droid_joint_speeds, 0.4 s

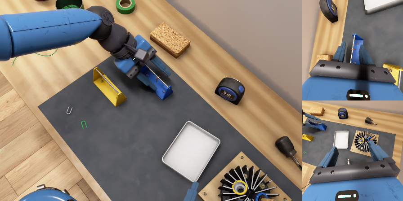R joints 25 -18 122 29 -69 135, 453 -281 1021, 69 17 -70, 29 -96 5, 94. L joints -7 36 24 50 -48 51, 640 20 870, 27 -61 -74, -90 11 -42, 43. Torso joints 830. Camera 325 -226 1557, 33 28 -90, 67 -74 1

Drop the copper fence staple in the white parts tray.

[0.00, 0.00, 0.00, 0.00, 0.00, 0.00, 0.00, 0.00, 0.00, 0.01, 0.00, -0.01, 0.00, 0.97, 0.000]
